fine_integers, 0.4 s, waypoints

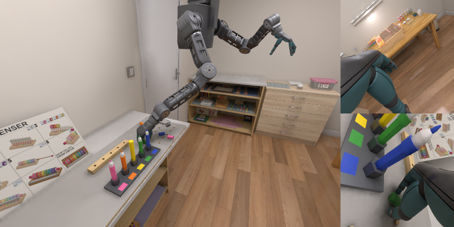R 12 -666 28, -28 11 -95, -35 -94 0, 21, tips 15 22 125, 15 72 125, 7 44 74, -10 40 66. L 543 168 477, 0 0 -100, -100 0 0, 96, tips 15 12 123, 21 -106 124, 4 -106 125, -13 -107 122. Base. Camera 587 -1181 570, -53 73 -43, 81 59 -1
1229,-66563,2781,-30039,5401,4664,2065,1526,2215,12460,1468,7175,12521,653,4386,7393,-996,4012,6564,54299,16799,47721,22215,-22205,3,9600,1511,1200,12309,2107,-10568,12422,401,-10622,12529,-1250,-10689,12155,0,0,0

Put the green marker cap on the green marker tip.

1244,-66599,2829,-30046,5398,4658,1332,1526,2715,12460,1568,6675,12521,648,4384,7357,-997,4012,6573,54304,16800,47722,22222,-22202,3,9600,1511,1199,12309,2107,-10566,12423,401,-10621,12529,-1250,-10690,12154,-5,-12,-1
